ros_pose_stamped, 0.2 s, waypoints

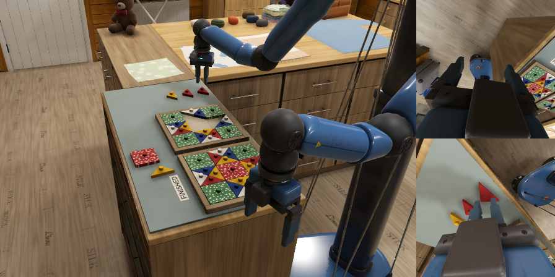R 156 -723 948, 0 0 -100, -63 78 0, 23. L 632 118 1052, 0 0 -100, 0 -100 0, 94. Base. Camera 1080 471 1610, -53 -66 -54, -78 62 2
right_pose: {position: {x: 0.1561, y: -0.7235, z: 0.9480}, orientation: {x: 0.333, y: -0.943, z: -0.002, w: 0.000}}
right_gripper: {position: 0.0235}
left_pose: {position: {x: 0.6317, y: 0.1178, z: 1.0524}, orientation: {x: -1.000, y: 0.001, z: 0.000, w: 0.000}}
left_gripper: {position: 0.0940}
base: {forward: 0.0000, left: 0.0000, turn_left: 0.000}

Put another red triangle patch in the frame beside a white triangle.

right_pose: {position: {x: 0.1563, y: -0.7236, z: 0.9352}, orientation: {x: 0.333, y: -0.943, z: -0.002, w: 0.000}}
left_pose: {position: {x: 0.6318, y: 0.1177, z: 1.0524}, orientation: {x: -1.000, y: 0.001, z: 0.000, w: 0.000}}
